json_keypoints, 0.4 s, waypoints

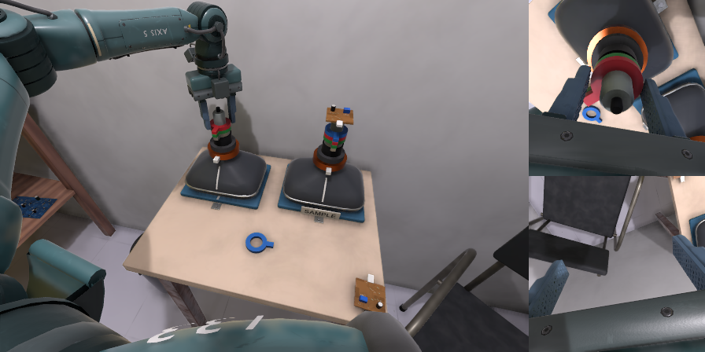R 397 -316 473, 0 0 -100, 0 100 0, 110. L 548 339 214, -1 1 -100, 79 -62 -1, 54. Base. Head 23 44. Camera 105 32 534, 66 28 -69, 39 -92 0
{"right": {"points": [397.2, -316.2, 593.0, 397.2, -381.2, 473.0, 397.3, -251.2, 473.0]}, "left": {"points": [549.2, 338.4, 333.6, 577.5, 316.3, 213.3, 519.4, 361.9, 213.9]}, "base": [0.0, 0.0, 0.000], "head": [0.401, 0.768]}

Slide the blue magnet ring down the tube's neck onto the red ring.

{"right": {"points": [397.4, -316.1, 593.0, 397.4, -381.1, 473.0, 397.4, -251.1, 473.0]}, "left": {"points": [549.4, 338.2, 333.1, 585.3, 310.3, 212.6, 511.8, 368.0, 213.6]}}
